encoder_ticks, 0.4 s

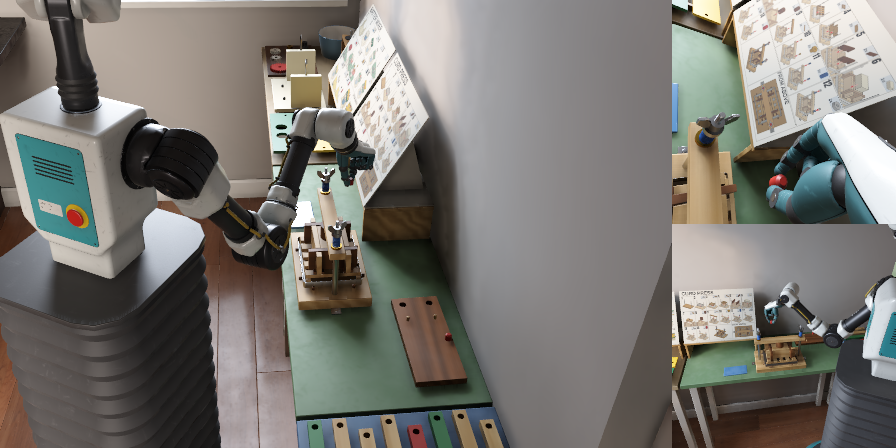R joints 28 8 102 4 -92 6, 550 -287 256, 1 -1 -100, 99 -11 1, 3, tips 15 34 124, 16 59 125, 7 45 65, -10 42 58, -21 41 53. Torso joints 439. Base. Camera -898 -841 1195, 76 31 -57, 40 -92 3
2368,2142,3206,2092,999,2115,3,15,34,124,16,59,125,7,45,65,-10,42,58,-21,41,53,439,0,0,2048

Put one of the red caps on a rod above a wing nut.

2453,2006,3097,1994,1024,2046,0,16,39,122,17,54,124,7,45,64,-10,42,58,-21,41,53,439,0,0,2048
